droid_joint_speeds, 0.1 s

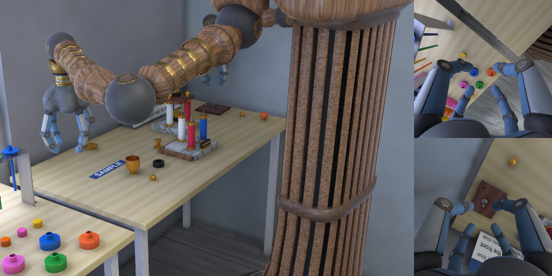R joints 49 78 -94 54 77 -80 -76, 807 -578 154, 0 -11 -99, 12 99 -11, 65, tips 0 -42 179, 42 0 179, 0 42 179, -43 0 179. L joints 100 78 -91 123 79 -96 112, 446 560 268, 0 0 -100, 0 -100 0, 69, tips 0 45 179, 44 0 179, 0 -44 179, -44 0 179. Torso joints 384. Base. Camera -777 1442 874, 58 -72 -37, -77 -63 2

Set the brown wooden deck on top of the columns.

[-0.08, -0.15, 0.01, -0.23, -0.08, 0.15, -0.16, 0.67, 0.000, 0.000, 0.000, 0.000, 0.000, 0.000, 0.000, 0.000, 0.000, 0.000, 0.000, 0.000, 0.00, 0.00, 0.00, 0.00, 0.00, 0.00, 0.00, 0.64, 0.000, 0.000, 0.000, 0.000, 0.000, 0.000, 0.000, 0.000, 0.000, 0.000, 0.000, 0.000, 0.001, 0.000, 0.000, 0.00]
